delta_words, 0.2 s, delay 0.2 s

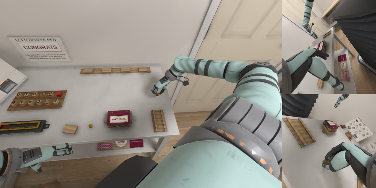R 129 563 446, 0 100 0, -95 0 -32, 11, tips 13 28 104, 18 51 105, 3 51 105. L -271 498 86, 0 100 0, -79 0 -62, 81, tips 13 11 103, 18 -90 104, 3 -89 105. Base. Head -40 49. Camera 1415, 4 79 61, 100 -5 0

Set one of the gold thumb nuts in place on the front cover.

R left 1 up 13 tipaway 0 close 11t501506498i500496499m500498499 L right 0 tipaway 0t500499500i500500500m500500500 B500500500 E500500
